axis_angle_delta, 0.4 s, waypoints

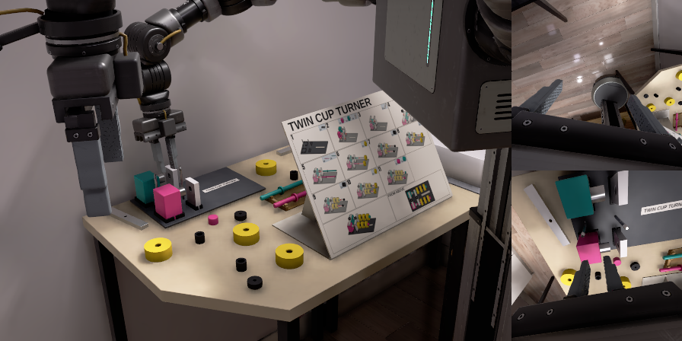R 546 -378 132, -9 14 -99, -83 -56 -1, 24. L 559 332 440, 0 0 -100, 0 -100 0, 110. Camera 466 846 668, -9 -90 -42, -99 12 -4

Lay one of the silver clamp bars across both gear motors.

right position: 9.3 1.1 -4.6; rotation: -0.75 -0.57 0.33 18.8
left position: 0.1 0.1 -0.1; rotation: -0.73 0.69 0.00 0.1
